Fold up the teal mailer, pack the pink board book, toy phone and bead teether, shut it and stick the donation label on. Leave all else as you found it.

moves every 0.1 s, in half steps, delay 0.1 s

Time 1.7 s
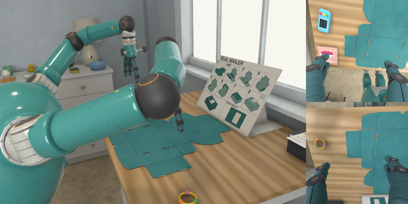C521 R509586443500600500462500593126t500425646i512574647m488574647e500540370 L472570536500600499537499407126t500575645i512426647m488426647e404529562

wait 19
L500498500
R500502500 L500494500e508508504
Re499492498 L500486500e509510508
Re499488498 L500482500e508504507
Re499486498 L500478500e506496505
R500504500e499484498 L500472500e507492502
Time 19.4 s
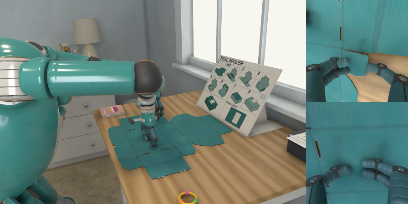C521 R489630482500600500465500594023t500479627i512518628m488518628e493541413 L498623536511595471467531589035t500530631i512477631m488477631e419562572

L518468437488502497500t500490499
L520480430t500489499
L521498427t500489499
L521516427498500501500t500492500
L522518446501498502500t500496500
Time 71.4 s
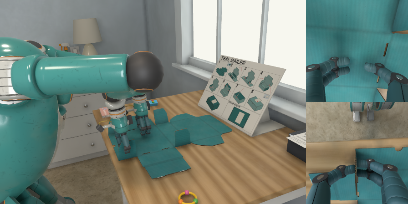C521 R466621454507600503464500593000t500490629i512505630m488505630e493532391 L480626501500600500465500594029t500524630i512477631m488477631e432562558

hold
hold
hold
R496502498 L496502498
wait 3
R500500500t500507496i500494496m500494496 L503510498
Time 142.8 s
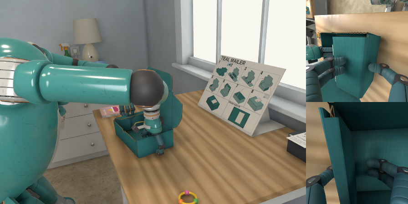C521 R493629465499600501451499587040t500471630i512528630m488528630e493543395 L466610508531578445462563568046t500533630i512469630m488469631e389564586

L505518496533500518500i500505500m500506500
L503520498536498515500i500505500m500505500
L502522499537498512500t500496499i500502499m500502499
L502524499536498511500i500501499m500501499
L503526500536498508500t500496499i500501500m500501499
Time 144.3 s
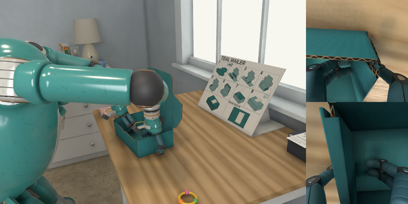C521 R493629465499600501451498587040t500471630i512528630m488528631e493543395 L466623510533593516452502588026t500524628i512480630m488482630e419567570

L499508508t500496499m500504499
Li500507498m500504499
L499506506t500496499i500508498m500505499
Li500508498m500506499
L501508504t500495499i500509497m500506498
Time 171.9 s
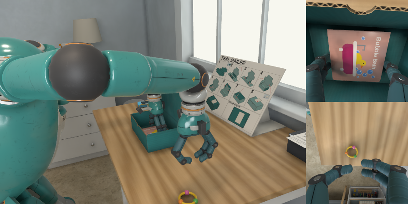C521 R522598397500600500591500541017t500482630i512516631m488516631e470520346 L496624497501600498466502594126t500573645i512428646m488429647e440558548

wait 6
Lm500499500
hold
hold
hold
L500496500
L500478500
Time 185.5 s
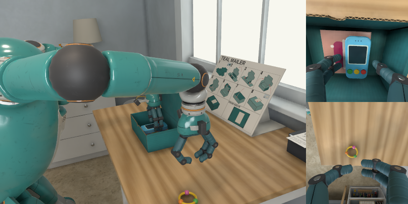C521 R522598397500600500591500541017t500482630i512516631m488516631e470520346 L494616504500600501467499594074t500546645i512455647m488455647e439553554

L500422500
L500464500
hold
hold
R500502500t500499500i500501500m500501500 L496498505500498500500
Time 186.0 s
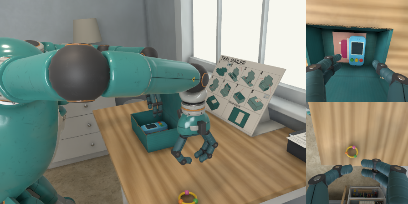C521 R522598397499600500591500541017t500482630i512516631m488516631e470520346 L494601504500600501467499594074t500546645i512455647m488455647e439546555

R500516500t500496500i500504500m500504500 L475490544500492500500
R500532500 L452484586498488501500
R501532502 L440480607498484501500e427482592
R501526502 L437480607500484500500
R500522500 L438478604500482500500
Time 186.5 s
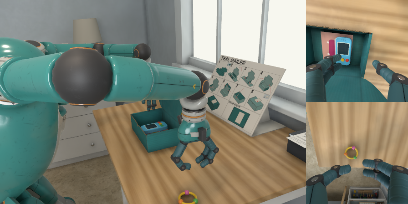C521 R522603397499600500591501541024t500479630i512520631m488520631e471522347 L487598516500600500460500592074t500546645i512455647m488455647e429544568

R499524498 L439478606498480501500
R500530500 L439476606500480503500
R500534500499498498500 L443476598500480503500
R500524500 L467484560500486500500
L490496520
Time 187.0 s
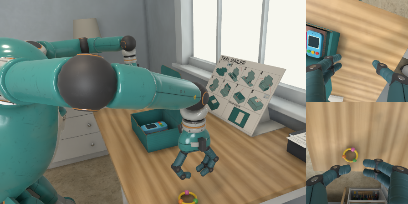C521 R522611397500600500591500541025t500478630i512520631m488520631e473525348 L469591547500600500443500582074t500546645i512455647m488455647e405538586

L500502500
hold
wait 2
R500498500
hold
hold
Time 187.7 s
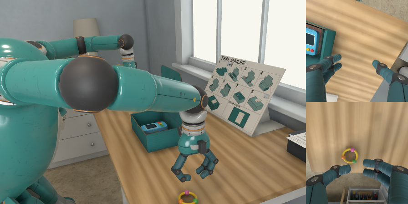C521 R522612397500600500591500542025t500478630i512520631m488520631e473526348 L467591549500600500441500581074t500546645i512455647m488455647e403537587

hold
R497530500500498500500
R497560500500494500500
R497568500
R498558501502496499500
R497550500
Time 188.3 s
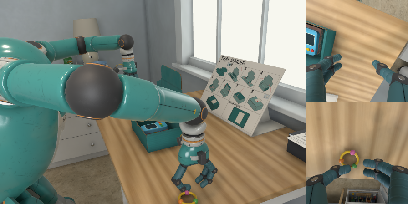C521 R521620397500600500590500544025t500478630i512520631m488520631e475530349 L467591549500600500441500581074t500546645i512455647m488455647e403537587

R499540498e511516512
R500524500e506504508
R499518498500500500500
R499518498
Rt500501501
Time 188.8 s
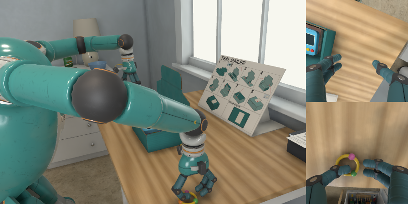C521 R521628397500600500589501545026t500477629i512520631m488520631e476532351 L467591549501600500441501581074t500546645i512455647m488455647e402537587

Rt500507501i500496500m500495500
Ri500495500
Ri500495500m500495500
Ri500495500m500495500
Rt500502501i500495500m500495500
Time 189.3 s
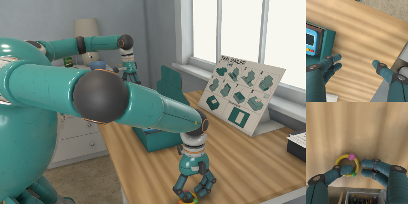C521 R521629398499600500589501545015t500484629i512516631m488516631e477533352 L467591549500600500441500581074t500546645i512455647m488455647e403537587

Rt500497500i500495500m500495500
Rt500497500i500495500m500495500
Ri500495500m500495500
Ri500495500m500495500
Ri500495500m500495500 L500500500
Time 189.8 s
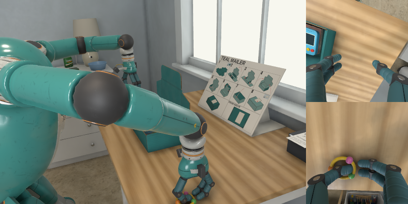C521 R521630397500600500589500545009t500482629i512509631m488509631e476533351 L467591549500600500441500581074t500546645i512455647m488455647e403537587

Rt500503499i500500499m500500499
Rt500505498i500500498m500500498
Rt500506498i500499498m500499498
hold
Rt500504499i500497499m500497499
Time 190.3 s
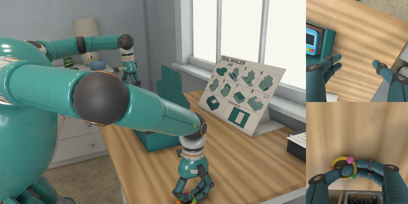C521 R521630397500600500589500545003t500486628i512506629m488506629e476533351 L467591549500600500441500581074t500546645i512455647m488455647e403537587

Rt500504499
Ri500497499m500496499
Rt500502500i500498500m500497500
hold
hold
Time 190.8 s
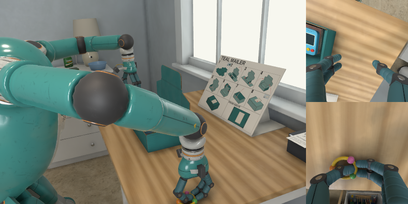C521 R521630397500600500589500545001t500487628i512505629m488505630e476533351 L467591549500600500441500581074t500546645i512455647m488455647e403537587

Rt500504499i500497499
hold
hold
Rm500496498
hold
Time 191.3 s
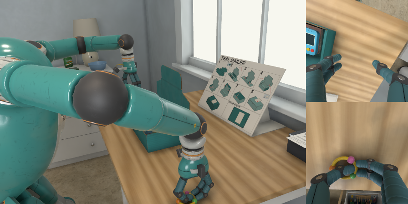C521 R521630397500600500589500545001t500487629i512505630m488505631e476533351 L467591549500600500441500581074t500546645i512455647m488455647e403537587

hold
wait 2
R500498500
R500488500
R498470501
R488436511500498500500
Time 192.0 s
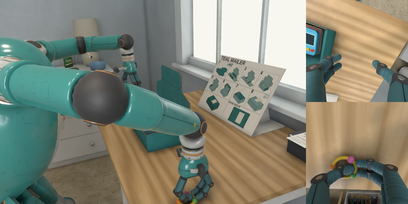C521 R521629397500600500589500545001t500487630i512505630m488505630e476532351 L467591549500600500441500581074t500546645i512455647m488455647e403537587

R477408522500496500500
R466398535500494500500
R455408546500492503500t500505497i500496498
R450424560500492503500
R451440572500492500500m500496498
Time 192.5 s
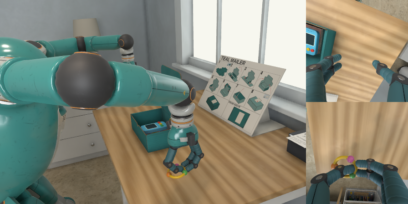C521 R514607404500600500587500549001t500487630i512505630m488505630e472523347 L467591549500600500441500581074t500546645i512455647m488455647e403537587

R461464589500490500500e533492540
R475488604501490502500
R485502614500490503500
R492508616500490500500
R490508617500490500500
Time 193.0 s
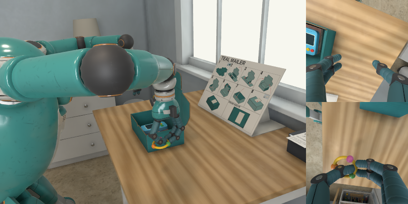C521 R505599429500600500583500556000t500487630i512505630m488505630e481523360 L467591549500600500441500581074t500546645i512455647m488455647e403537587

R490508617500490500500e545516601
R489508616500490500500e537512602
R489510616502490499500e529514606
R490508617502490499500
R489510616500490500500
